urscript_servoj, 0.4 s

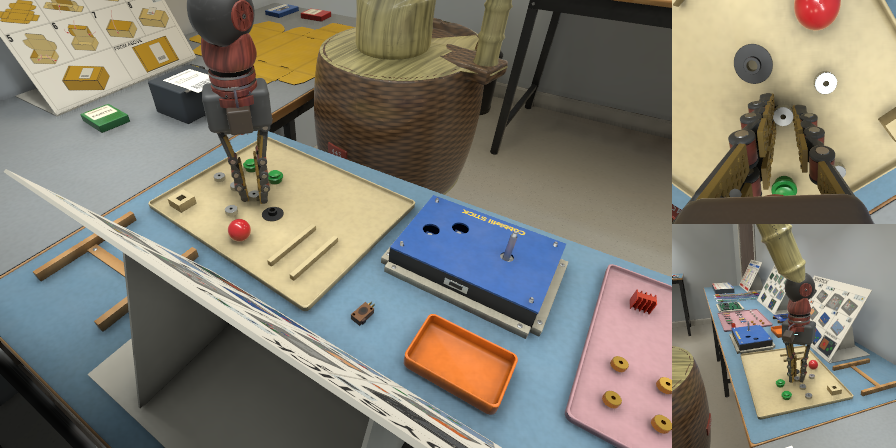R joints -10 7 42 105 0 26 -50, 473 79 27, 1 0 -100, 86 -51 0, 17. Torso joints 247. Camera 764 599 457, -51 -55 -66, -72 69 -1
servoj([-0.1741, 0.1189, 0.7293, 1.8294, 0.0060, 0.4542, -0.8722])
rq_move(222)
set_torso([0.247])

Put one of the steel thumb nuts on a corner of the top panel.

servoj([-0.1774, 0.0965, 0.7167, 1.8410, 0.0039, 0.4784, -0.8757])
rq_move(236)
